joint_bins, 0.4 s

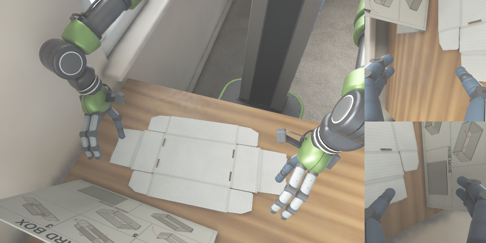R joints 11 31 48 12 -87 -32, 694 -250 129, 53 38 -75, 78 11 61, 107, tips 0 -63 145, 12 62 146, -12 62 146. L joints 2 13 75 14 -91 -6, 632 179 129, 62 -23 -75, -78 -11 -61, 108, tips 0 63 146, 12 -62 147, -12 -62 147. Torso joints 801. Base. Camera 855 117 704, -43 -32 -84, -46 88 -10

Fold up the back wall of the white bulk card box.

130 128 128 129 129 126 218 128 128 128 128 128 128 128 128 128 126 128 129 127 128 130 218 128 128 128 128 128 128 128 128 128 128 127 95 141
